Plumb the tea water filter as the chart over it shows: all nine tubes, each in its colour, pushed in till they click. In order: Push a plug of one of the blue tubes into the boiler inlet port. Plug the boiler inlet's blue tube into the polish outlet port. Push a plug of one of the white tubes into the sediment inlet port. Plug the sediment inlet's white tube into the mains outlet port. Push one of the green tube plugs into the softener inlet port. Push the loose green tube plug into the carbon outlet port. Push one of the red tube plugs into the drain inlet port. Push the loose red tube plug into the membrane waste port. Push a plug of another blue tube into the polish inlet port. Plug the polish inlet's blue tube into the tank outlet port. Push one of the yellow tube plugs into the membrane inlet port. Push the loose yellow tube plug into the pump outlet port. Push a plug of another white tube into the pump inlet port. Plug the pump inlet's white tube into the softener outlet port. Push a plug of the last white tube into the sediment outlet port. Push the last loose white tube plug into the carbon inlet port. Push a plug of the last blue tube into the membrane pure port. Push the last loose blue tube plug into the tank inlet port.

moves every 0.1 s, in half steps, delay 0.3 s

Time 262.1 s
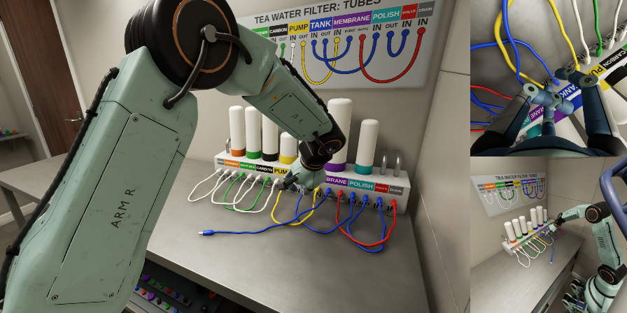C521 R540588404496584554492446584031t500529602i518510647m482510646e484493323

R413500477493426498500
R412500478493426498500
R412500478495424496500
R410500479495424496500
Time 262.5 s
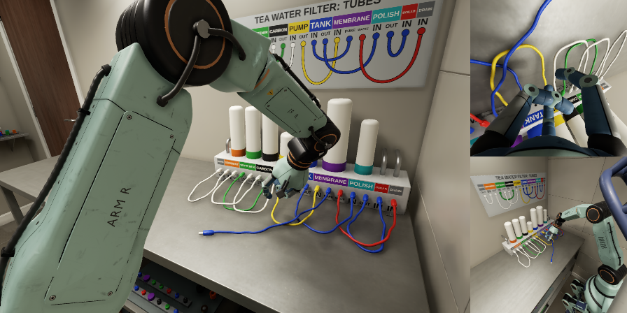C521 R521588398471587540447451569031t500529602i518510647m482510646e482491322

R410500479496426495500
R407502479498428494500
R405506478498432494500
R406510477498438494500
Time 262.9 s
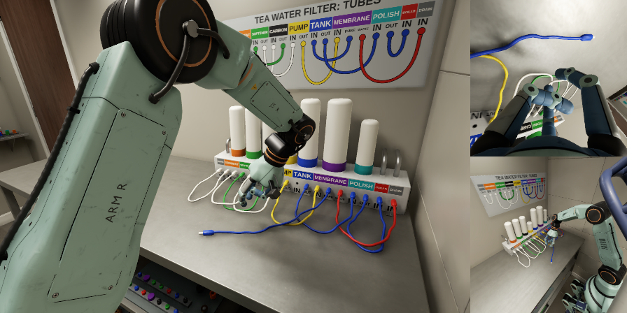C521 R501588392458589517417455532031t500529602i518510647m482510646e478490324

R421518481498458497500
R445522486499480498500
R471514491500492500500
R490506497
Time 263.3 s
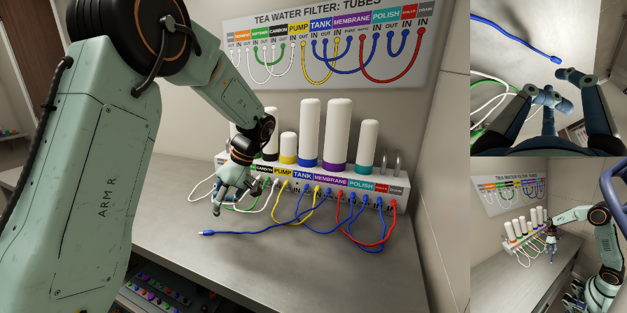C521 R481589387460591495409460489031t500529602i518510647m482510646e471488324

hold
R500500500
hold
hold
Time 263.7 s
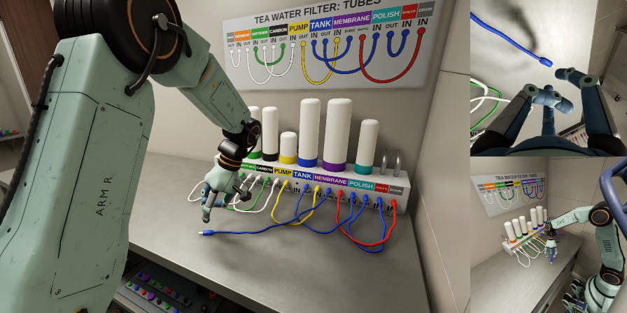C521 R476592385461592493410460484031t500529602i518510647m482510646e468487324

hold
R509520496500496500500
R518540491500490503500
R518546491
R512540496500496500500
R504530499
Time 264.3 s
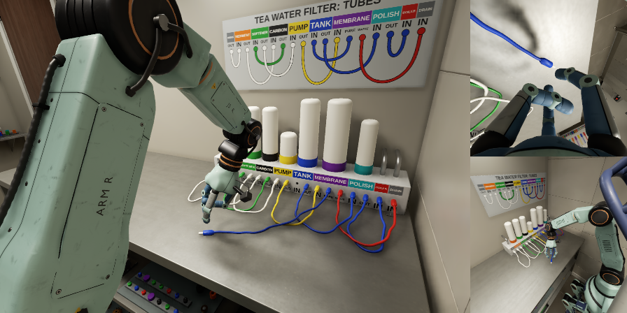C521 R476594385461592493410460483031t500529602i518510647m482510646e469488325

R500522500
R500512500
hold
hold
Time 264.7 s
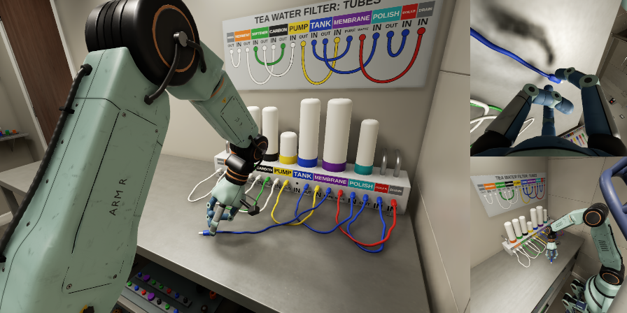C521 R479602383460591490411459479031t500529602i518510647m482510646e472491329

R500500500
hold
hold
Ri484491494m515491495
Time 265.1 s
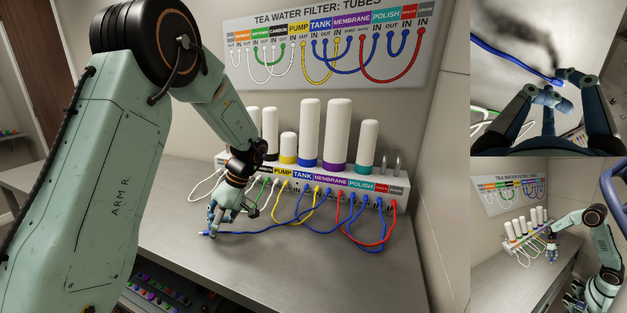C521 R479604384460591491411459479031t500529602i518510647m482510646e473492330

Ri482490492m517490493
Ri482490491m517491492
Ri482491489m518492490
Ri481492487m520494487
Ri482495488m519496488
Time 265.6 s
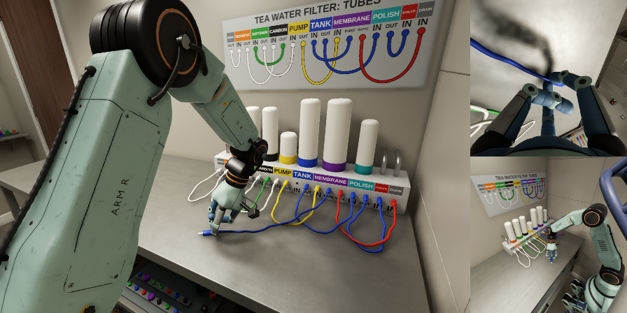C521 R479604384460591491411459479016t500529602i509503644m490503644e473492330

Ri482497489m518499490
Ri483498490m517499491
hold
hold
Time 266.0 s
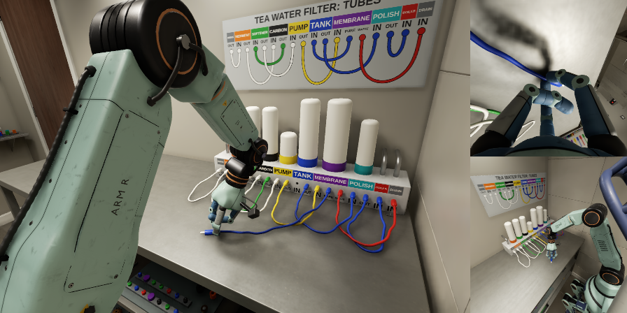C521 R479604384460591491411459479015t500529602i508499643m492498642e473492330

R500498500
R501490502
R508476504500502500500
R517460510500506500500
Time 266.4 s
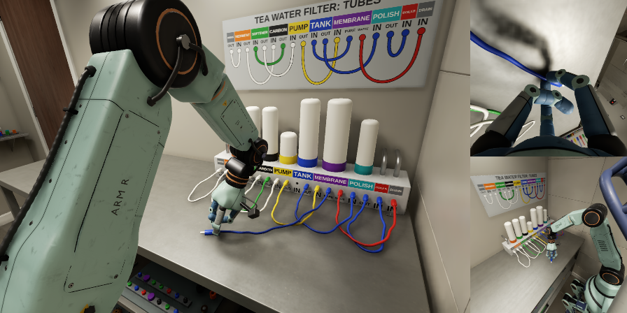C521 R479604383460591491411459479015t500529602i508499643m492498643e473492330

R535450517500520500500
R548450522500534500500
R554462522500548500500
R557476523500558500500
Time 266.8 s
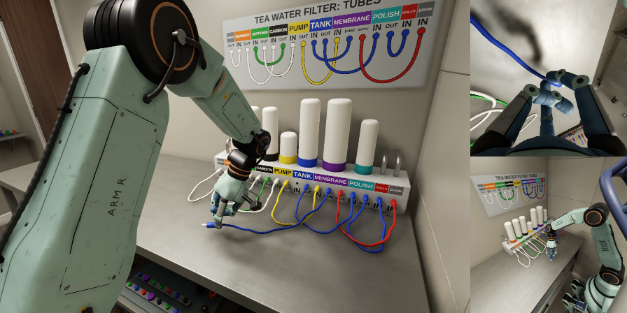C521 R482597385460591492410459483015t500529602i508499643m492498643e472491328

R555488521499562498500
R551498519499562498500
R550500520502562499500
R547500520502562499500
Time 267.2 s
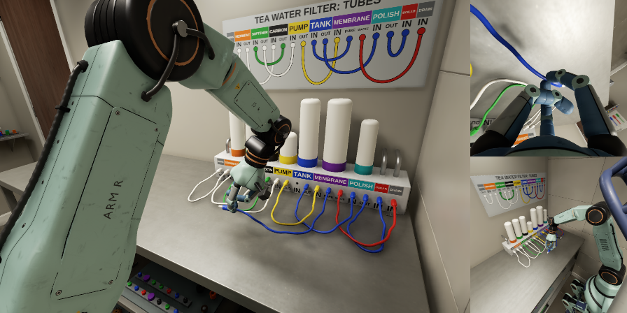C521 R494590391460591507410459517015t500529602i508499643m492498643e474490325

R547500520499562498500
R547500520499560498500
R545500521500560500500
R545500521500562500500
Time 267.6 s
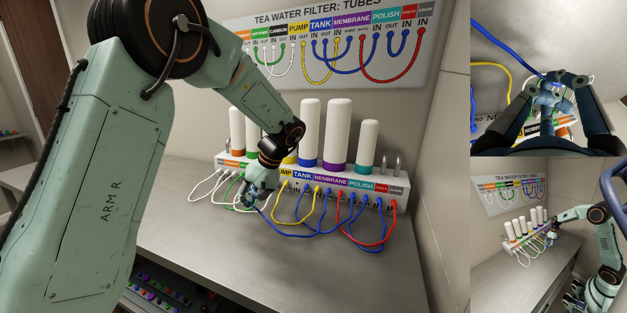C521 R505590396468591525428460557015t500529602i508499643m492498643e476489323

R545500524500562497500
R545500524500562497500
R543500525499560498500
R547502530500562500500
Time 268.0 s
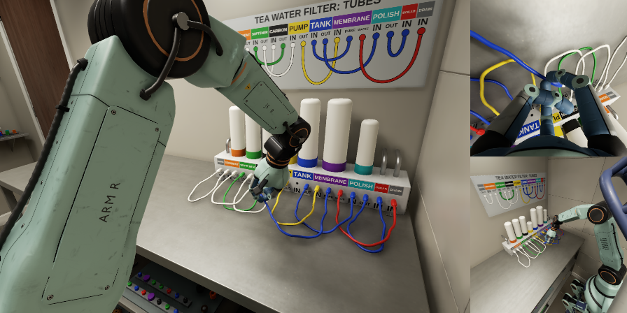C521 R515590401482592536462460583015t500529602i508499643m492499643e476489322

R550504538500562500500
R553506545500560500500
R551512552500548500500
R546514553500536497500
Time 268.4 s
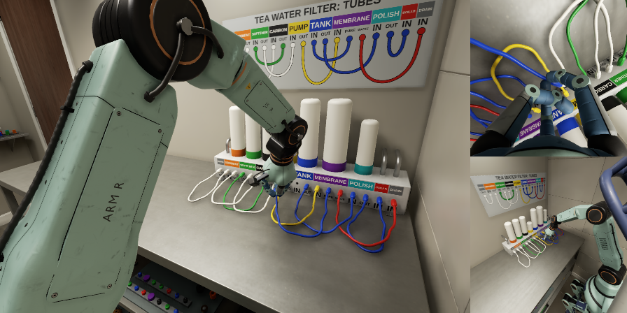C521 R526590407500592539502461592015t500529602i508499643m492499643e477490324

R535514544500520497500
R521512532500508500500
R510506517
R504502505502500499500
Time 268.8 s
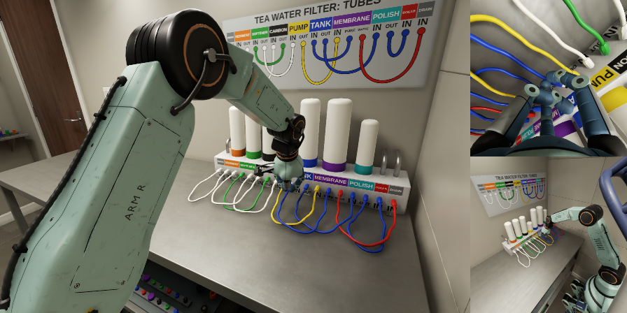C521 R537593418513592536531461587015t500529602i508499643m492499643e481496332

R500500500
R500500500
hold
hold
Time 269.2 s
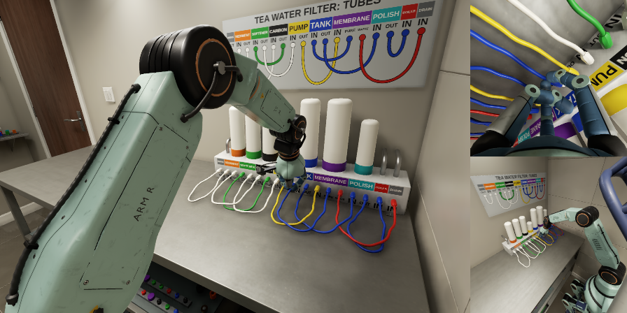C521 R539594421514592536533461586015t500529602i508499643m492499643e483499335

hold
R505502504494500502500
R512504509491500504500
R512506509492500503500
R508504504
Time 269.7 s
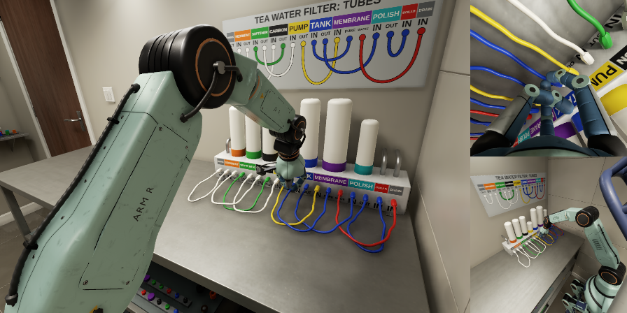C521 R539594421514592536533461586015t500529602i508499643m492499643e483499335

R504502502
R506504501
R507504502
R505502504
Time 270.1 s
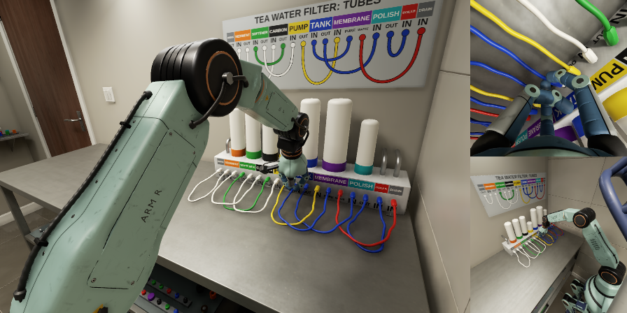C521 R541595423512594532533466588015t500529602i508499643m492499643e485503338

R501500504
R500498507
R504498512
R508498514
